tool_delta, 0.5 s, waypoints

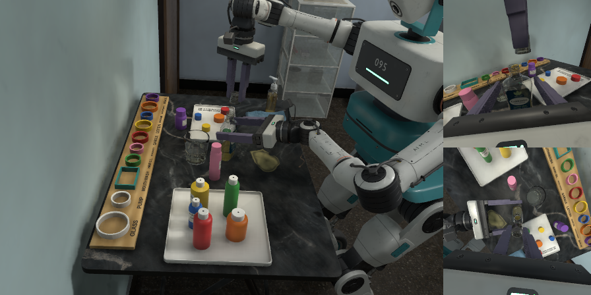R 77 499 1012, 0 100 0, -81 0 58, 31. L 59 606 994, -89 24 39, 41 0 91, 93. Base. Camera 710, 4 56 82, 100 -7 0

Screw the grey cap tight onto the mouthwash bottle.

R500500500500500500488 L500500500500500500472 B500500500
